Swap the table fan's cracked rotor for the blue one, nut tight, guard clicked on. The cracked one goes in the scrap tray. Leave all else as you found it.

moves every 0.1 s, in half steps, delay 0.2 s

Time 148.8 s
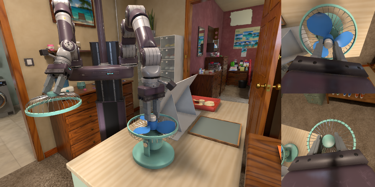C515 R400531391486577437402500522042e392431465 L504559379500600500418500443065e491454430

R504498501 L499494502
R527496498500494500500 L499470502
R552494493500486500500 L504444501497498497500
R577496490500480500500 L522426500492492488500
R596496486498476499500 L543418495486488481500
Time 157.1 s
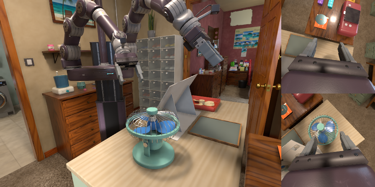C515 R484523394525576441408500462075e426436460 L558508367554577466446500416070e498436445

done
